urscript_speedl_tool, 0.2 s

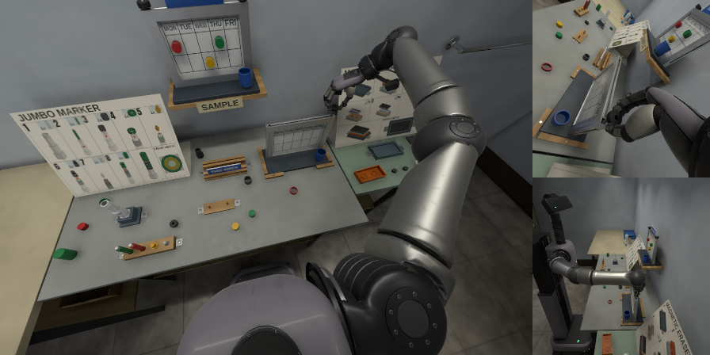R 226 380 501, 0 100 0, -99 0 13, 20, tips 13 22 104, 20 55 106, 6 54 105, -8 35 50. Base. Head -12 59. Camera 1410, 0 86 52, 100 0 0

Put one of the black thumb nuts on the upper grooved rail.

speedl(in_tool([0.000, 0.001, 0.031, 0.00, 0.00, 0.00]), a=5)
rq_move(237)
set_thumb([0.000, 0.000, 0.000])
set_index([0.000, 0.000, 0.000])
set_middle([0.000, 0.000, 0.000])
set_ring([0.000, 0.000, 0.000])
set_base([0.000, 0.000, 0.00])
set_head([0.00, 0.00])
